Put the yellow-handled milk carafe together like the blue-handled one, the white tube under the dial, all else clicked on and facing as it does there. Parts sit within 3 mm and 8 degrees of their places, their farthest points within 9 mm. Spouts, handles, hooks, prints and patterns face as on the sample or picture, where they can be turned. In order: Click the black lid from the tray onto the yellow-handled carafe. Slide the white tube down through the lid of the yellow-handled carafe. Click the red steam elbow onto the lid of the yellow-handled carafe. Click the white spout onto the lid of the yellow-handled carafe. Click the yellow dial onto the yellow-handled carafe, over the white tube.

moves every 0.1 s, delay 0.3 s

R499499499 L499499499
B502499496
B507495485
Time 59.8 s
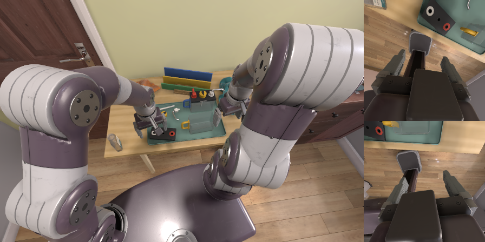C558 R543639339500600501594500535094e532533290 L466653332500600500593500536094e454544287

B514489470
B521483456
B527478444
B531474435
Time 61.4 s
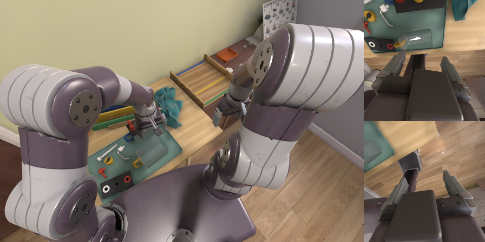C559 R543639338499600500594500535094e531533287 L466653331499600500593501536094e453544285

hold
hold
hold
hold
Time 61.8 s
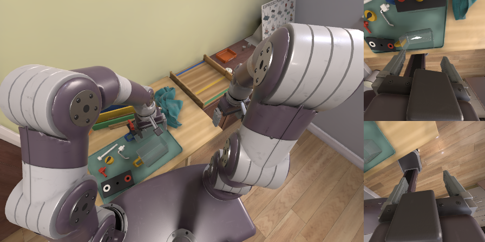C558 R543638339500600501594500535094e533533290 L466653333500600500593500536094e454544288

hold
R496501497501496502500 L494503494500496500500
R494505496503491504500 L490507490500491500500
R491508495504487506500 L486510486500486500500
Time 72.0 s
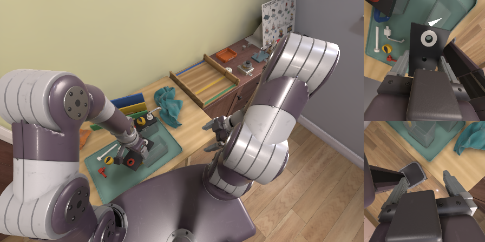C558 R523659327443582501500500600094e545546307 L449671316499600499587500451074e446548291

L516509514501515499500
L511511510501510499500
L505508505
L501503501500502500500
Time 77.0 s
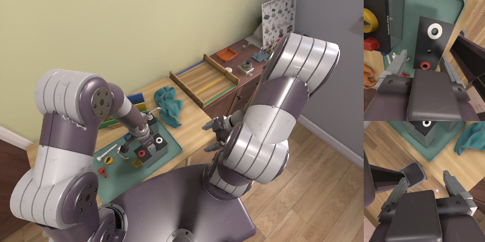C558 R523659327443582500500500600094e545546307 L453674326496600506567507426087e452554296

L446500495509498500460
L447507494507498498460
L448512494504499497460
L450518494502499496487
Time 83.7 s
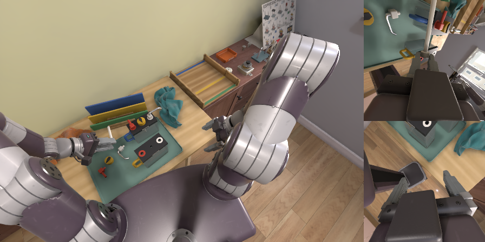C558 R523659327443582500500500600094e546546307 L424659322559570541548429551022e403553285

L515488501494487487500
L516489501494488486500
L516490501494488486500
L515490501494488486500
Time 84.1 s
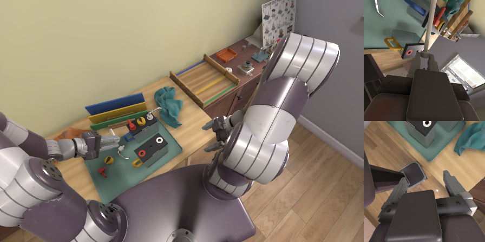C558 R523659327443582500500500600094e546546307 L431654323563563546524428565022e404551285

L515490501494488486500
L516491501494488486500
L515492501493488486500
L515492501493488486500
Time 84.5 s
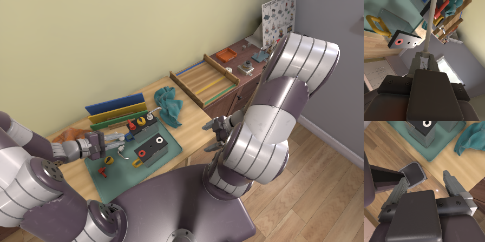C558 R523659327443582500500500600094e546546307 L437650324565555552497433574022e406551285

L515492501494489486500
L516493500494489486500
L515494500493489485500
L515495501493490485500
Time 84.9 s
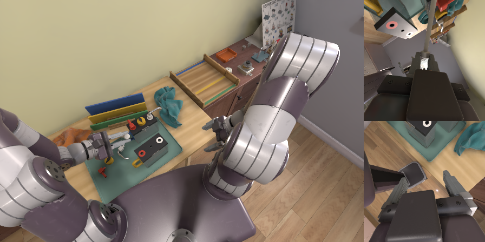C558 R523659327443582500500500600094e546546307 L443647325566547559471444578022e407551287

L515495501494490485500
L515496501494490485500
L515496501494490485500
L515497501494490484500
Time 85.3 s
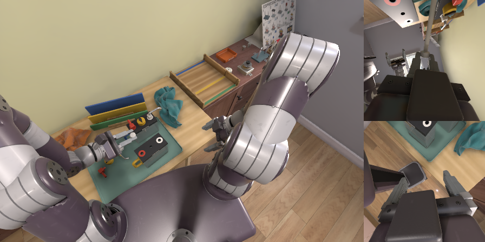C558 R523659327443582500500499600094e546546307 L450644325565539565449460576022e409553290

L516498501494490484500
L515499501494491485500
L511503500495493488500
L507507499497495492500
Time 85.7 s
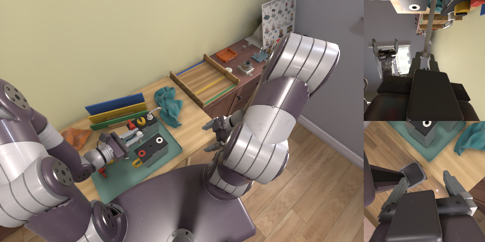C558 R523659327443582500500499600094e546546307 L456643326563531571431481570022e413557295

L504506499
L501503499499499498500
hold
L500500499500500500500
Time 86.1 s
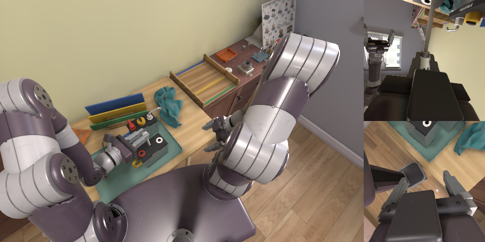C558 R523659327443582500500499600094e545546307 L461644327560526575422499563022e416564302

L500499499
hold
hold
hold
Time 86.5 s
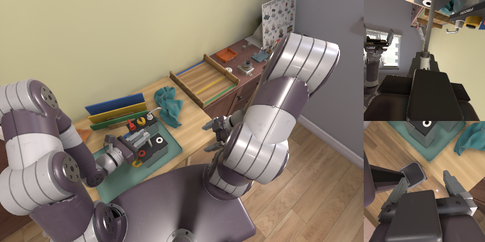C558 R523659327443582500500499600094e546546307 L461645327560526576422501562022e417566303

hold
hold
L500500498
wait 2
Le508492478
Le508492478
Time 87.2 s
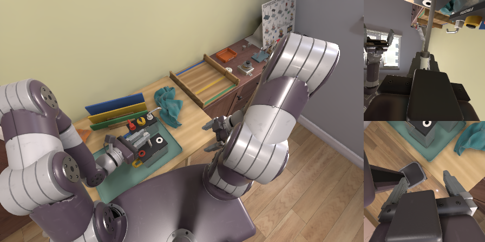C558 R523659327443582500500500600094e546546307 L461645327560526576422500562022e416566303

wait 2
L498502499
L497505499
Re500500501 L498507499e497508500
L499506499e499507500
L500503498e500504500
Le501502499
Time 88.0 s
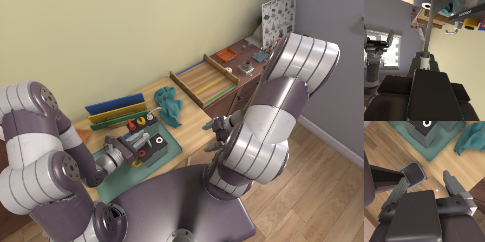C558 R523659327443582500500499600094e546546307 L460647327560526576422500562022e415567303

L500500499
hold
L500501499
L500509499
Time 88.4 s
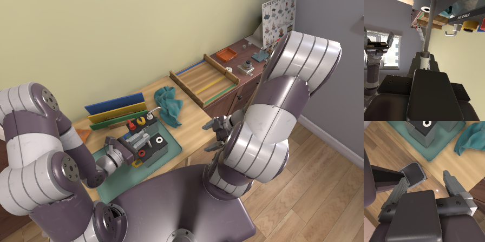C558 R523658327443582500500500600094e546545307 L460648326560526576422500562022e415569303

L501519498
L501529498500500501500
L501535498
L501536498500500501500
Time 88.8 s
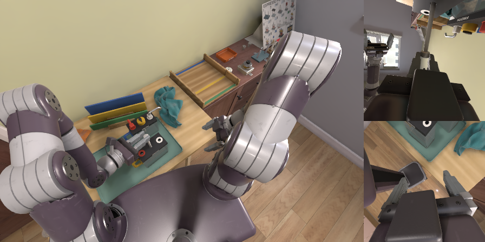C558 R523658327443582500500499600094e546545307 L460650327560525576422500562022e414571304

L500534498
L500528498500500501500
L500520498
Re500500501 L500511498e503509498
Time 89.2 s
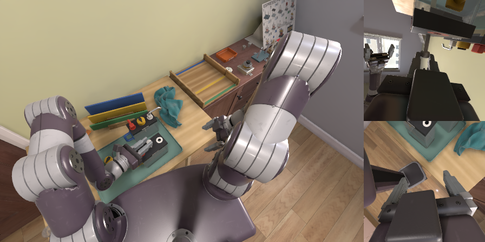C558 R523658327443582500500499600094e546545307 L461665326560525576422499562022e413587310

L500504499500499501514
hold
L500499499500500500500
hold
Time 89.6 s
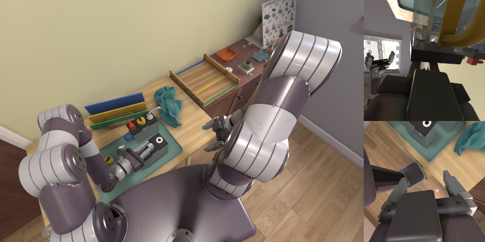C558 R523658327443582500500500600094e546545307 L461672326560526576422498562022e412597311

hold
hold
L494493491
L486487483499500501500
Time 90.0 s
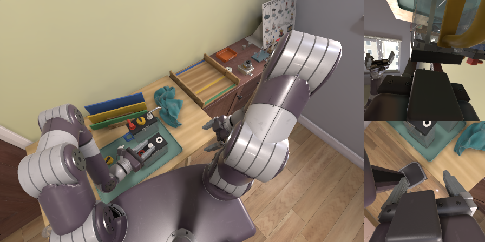C558 R523658327443582500500500600094e546545307 L461672326559526576422498562036e412597311

L474485480495500504500
L465487480491501507500
L458493481488501510500
L455501482485501512500
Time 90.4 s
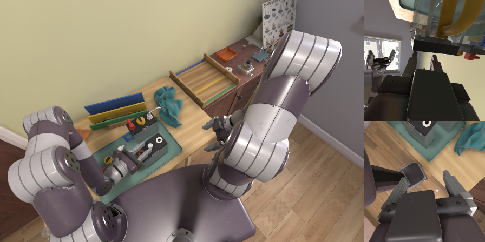C558 R523658327443582500500500600094e546545307 L457669322559528576421498562036e406595307

L453509483484501512500
L453516483484501512536
L452522484484500512500
L452526483484500512500
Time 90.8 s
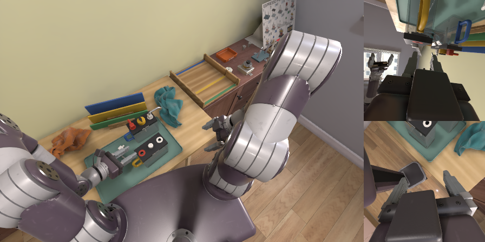C558 R523658327443582500500500600094e546545307 L440667315554549569422498563036e393576291

L453530483485501512500
L454532483485501512500
L456533483485500512500
L458533484486500511500
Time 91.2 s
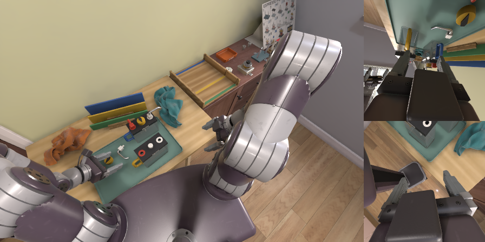C558 R523658327443582500500499600094e546545307 L421677308545570555423499564072e388568281

L465527487488500509500
L473520490491500508500
L484511494494500505500
L494505497
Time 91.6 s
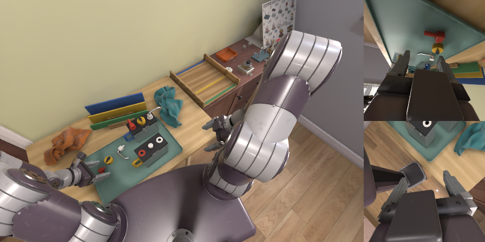C558 R523658327443582500500499600094e546545307 L403691302534585540424500565072e383572279

hold
L500499499500500501500
hold
hold
